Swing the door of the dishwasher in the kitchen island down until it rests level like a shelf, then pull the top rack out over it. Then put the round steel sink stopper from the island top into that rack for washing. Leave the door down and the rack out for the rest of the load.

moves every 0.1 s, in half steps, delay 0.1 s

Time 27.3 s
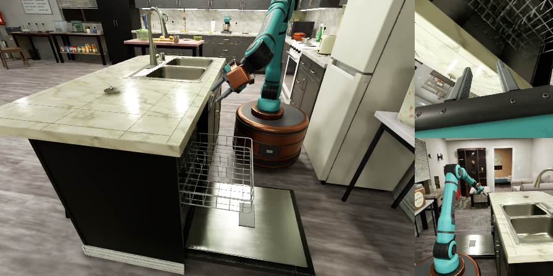C531 R507572458433573515544555429045

R375454533479520499503
R368470534479520499500
R361478535479520499500
R358484536479520499500
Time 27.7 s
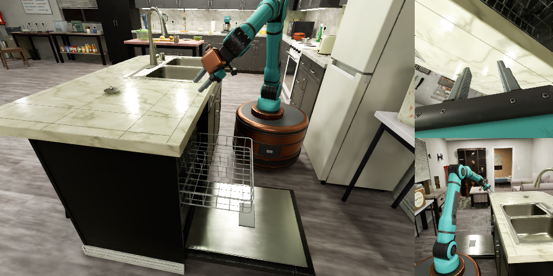C531 R487565463436576513536545418048

R357486536479520499500
R358488536480520499500
R358486536480520499500
R359486535480520499500
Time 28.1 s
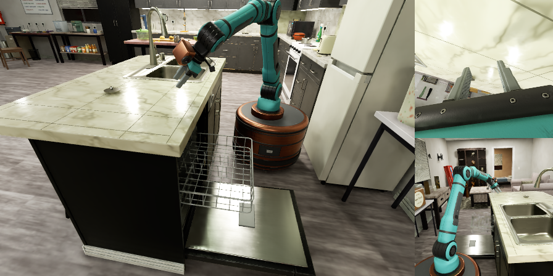C531 R464563468438578512527535410048

R357486536479520499500
R357486536478520500500
R357486536478520500500
R357488536478520500500
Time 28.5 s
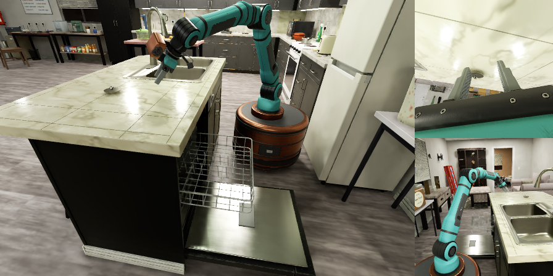C531 R442562473441580509517524404048

R359486535479520499500
R357488536479520499500
R359486535480520499500
R369488533480518499500
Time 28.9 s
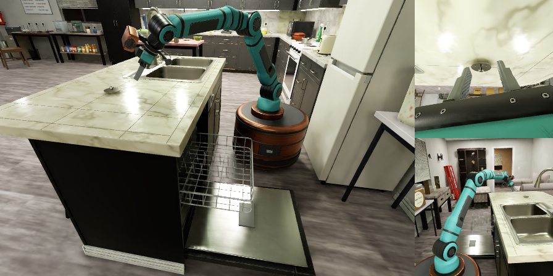C531 R419560478443582506506512401048

R382488530482516500503
R398488527485514499500
R418490523488512501500
R446494516
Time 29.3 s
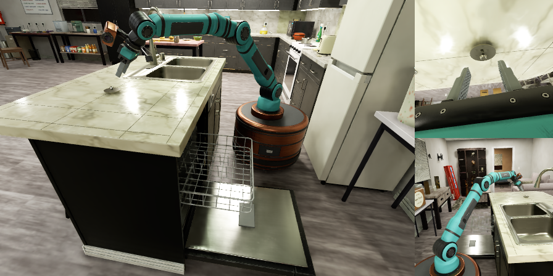C531 R400559483444583504497503400051

hold
R491494505
hold
R502498501498500499500
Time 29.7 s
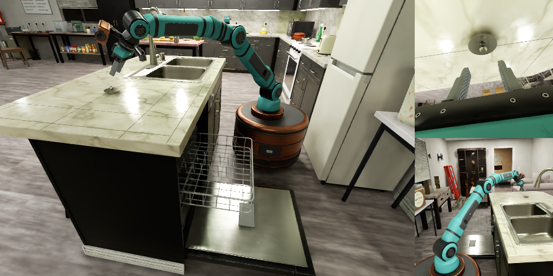C531 R395558484443582503495500400051

hold
hold
R502496501500500500500
hold
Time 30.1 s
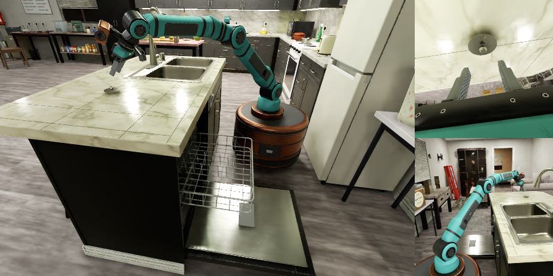C531 R395558484444583503495500400051

hold
hold
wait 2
R498506504
R492516503500500500494
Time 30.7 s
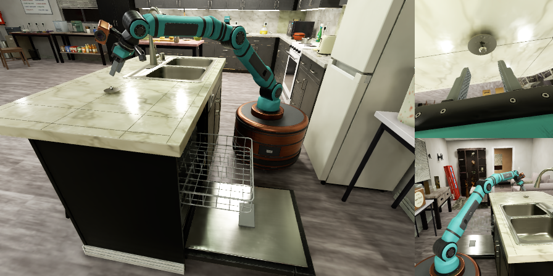C531 R395558484444583503495500400051

R483534503
R474550503500500500492
R470560503
R470562503
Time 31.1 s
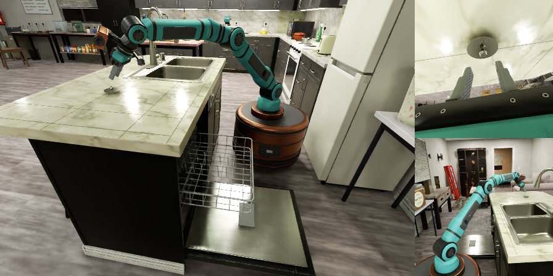C531 R392564484444583503495500400042

R474558503
R479548503
R483534503
R488524503
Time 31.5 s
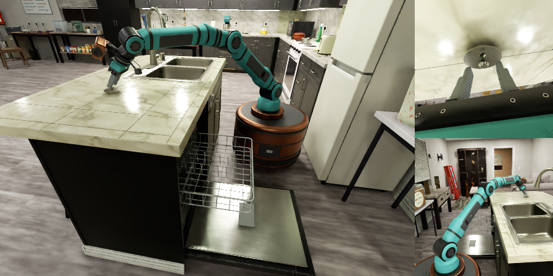C531 R387573484444583503495500400042

R492514503
hold
R499500502
R502498501500500500460
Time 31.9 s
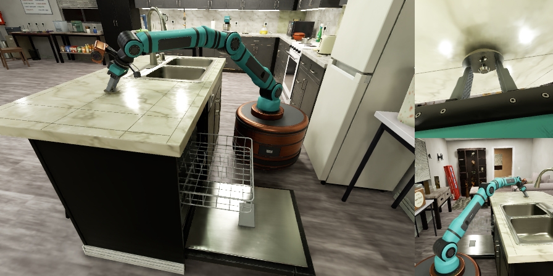C531 R386576485444583503495500400042

R502498501500500500460
R502498501500500500465
hold
R501496503
R501492503
R504484502
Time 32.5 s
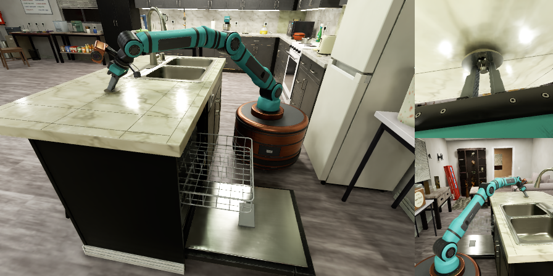C531 R386576485444583503495500400019

R510470503
R520458505
R532450507
R542450509
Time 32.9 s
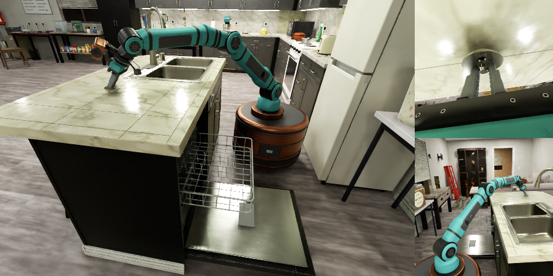C531 R387572485444583503495500400019

R547454509
R544462510
R530476508
hold
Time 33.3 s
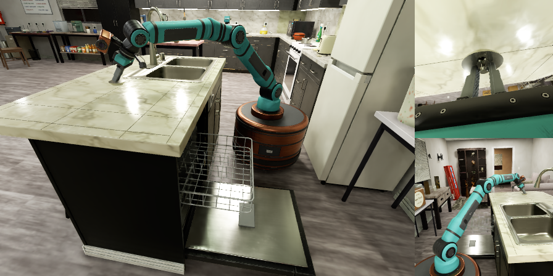C531 R394566486444583503495500400019

hold
R504496502
hold
hold
R511496501
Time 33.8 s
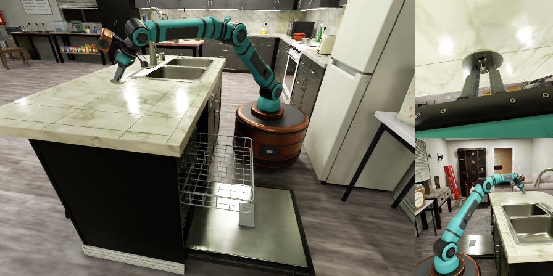C531 R395565486444583503495500400019

R522498500
R547496498
R572496497
R603496494
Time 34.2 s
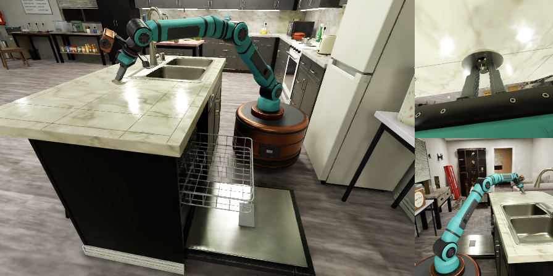C531 R398565486444583503495500400019

R625496493
R642496490
R651498490
R653498491
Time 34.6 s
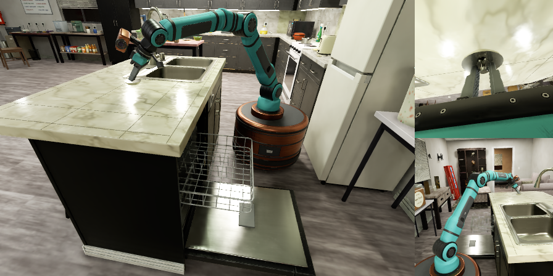C531 R415565485443582503495500400019

R655498492
R655498490
R655498492
R654498489
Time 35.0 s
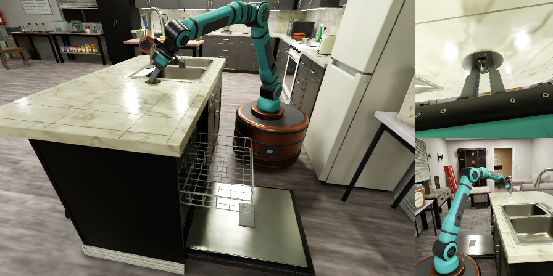C531 R439565483443582503495500400019

R653498491
R653496491
R655498492
R655498492
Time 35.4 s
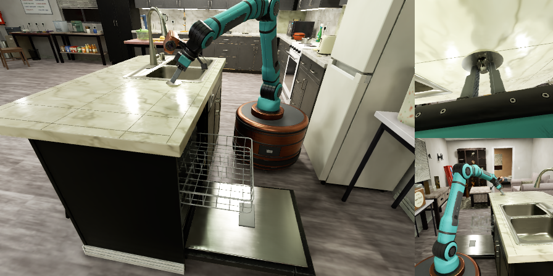C531 R464566481443582503495500400019

R653498491
R650502492
R646510492
R638528495
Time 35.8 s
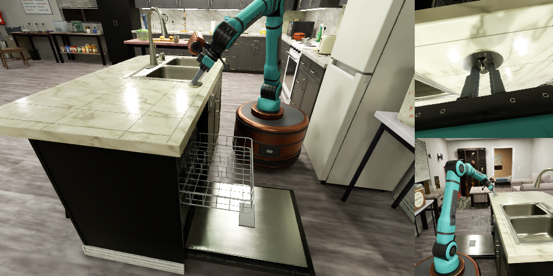C531 R488566480443582503495500400019

R629546495
R614572499
R594592503
R570614507
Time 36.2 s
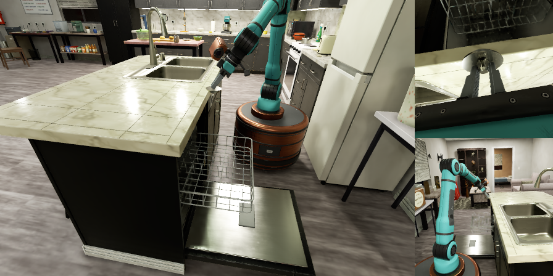C531 R509572478443582503495500400019

R547628509
R523636511
R506642512
R491644514
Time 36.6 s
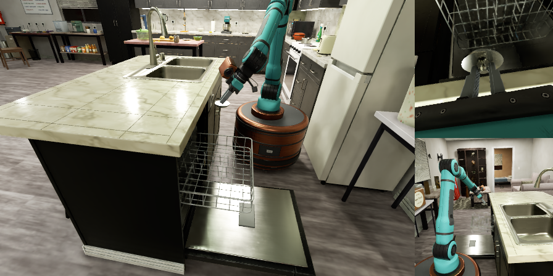C531 R518592479444583503495500400019

R484648515
R482648514
R483648512
R486648511
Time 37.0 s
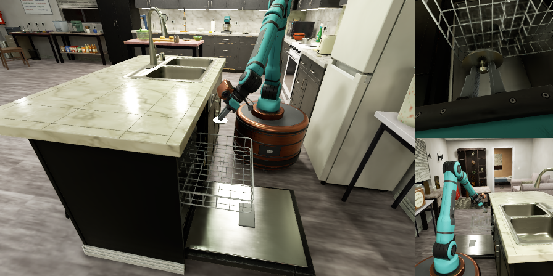C531 R516615481444583503494500400019

R487646509
R491642509
R495634506
R498620504
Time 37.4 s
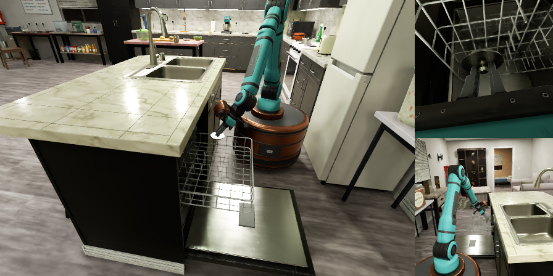C531 R514639482444583503495500400019

R499604502
R499582502
R501562503
R501542503
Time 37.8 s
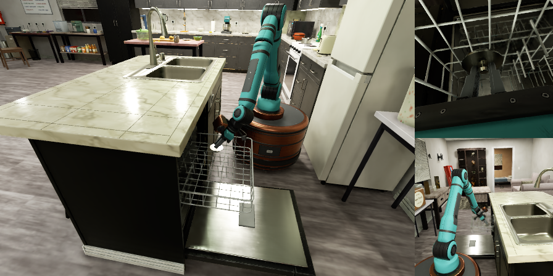C531 R513657483444583503495500400019

R502528501
R502516501
hold
hold
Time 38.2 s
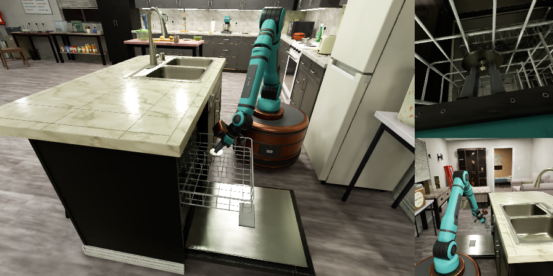C531 R513664483444583503495500400019

R499498502
hold
hold
R499498502500500500524
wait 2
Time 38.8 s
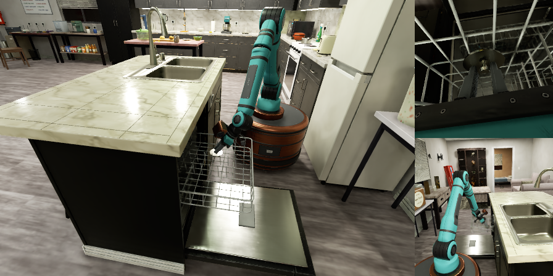C531 R513664483444583503495500400035

hold
R502492501
R504482502
R509458500500500500509
R518430500
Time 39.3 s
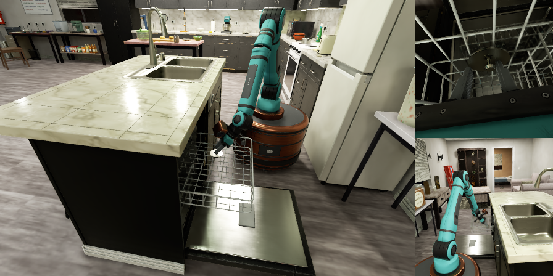C531 R514663483444583503495500400043

R530402497499500502509
R546384496
R556372494500500500507
R564370491
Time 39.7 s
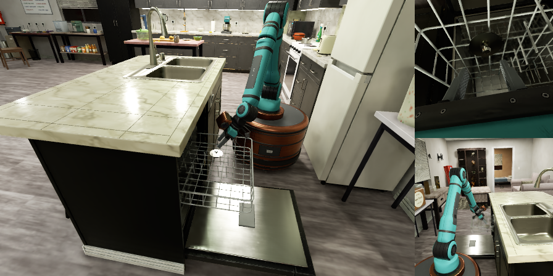C531 R519648482443582503495500400066

R562380492500500500504
R556398494
R542426496
R523456498
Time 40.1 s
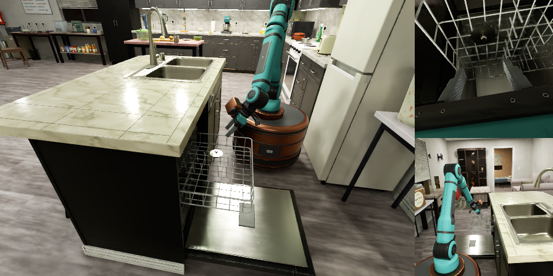C531 R528630481443582503495500400070

R512478499
hold
hold
hold
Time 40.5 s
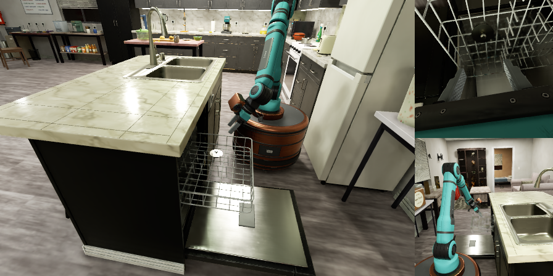C531 R530627480443582503495500400070

hold
R499498502
hold
hold
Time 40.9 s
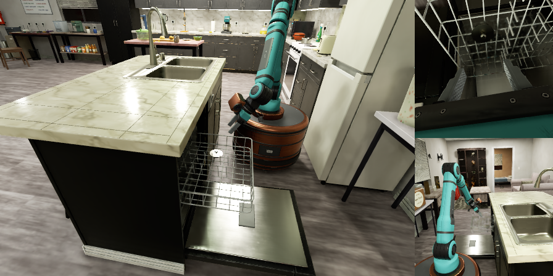C531 R530627480443582503495500400070

hold
hold
hold
hold
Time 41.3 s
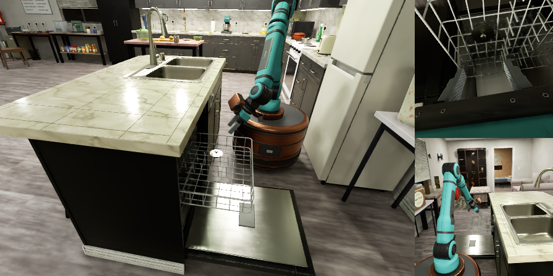C531 R530627480443582503495500400070

done
